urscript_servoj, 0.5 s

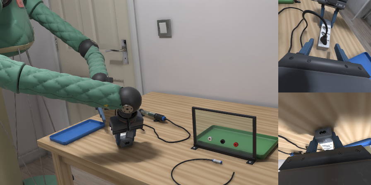R joints 2 64 -16 77 95 -82 66, 563 -708 20, -10 49 -87, -98 -20 0, 45. L joints 48 -11 -95 73 -149 27 22, 536 -565 63, 16 -82 -55, -98 -19 0, 70. Torso joints 856. Camera 502 -1774 494, 12 96 -27, 98 -15 -10
servoj([0.0336, 1.1190, -0.2853, 1.3384, 1.6585, -1.4267, 1.1558]) # right
rq_move(152) # right
servoj([0.8383, -0.1912, -1.6575, 1.2753, -2.6066, 0.4651, 0.3765]) # left
rq_move(93) # left
set_torso([0.856])

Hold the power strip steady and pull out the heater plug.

servoj([0.0194, 1.1203, -0.2769, 1.3536, 1.6652, -1.4119, 1.1796]) # right
rq_move(175) # right
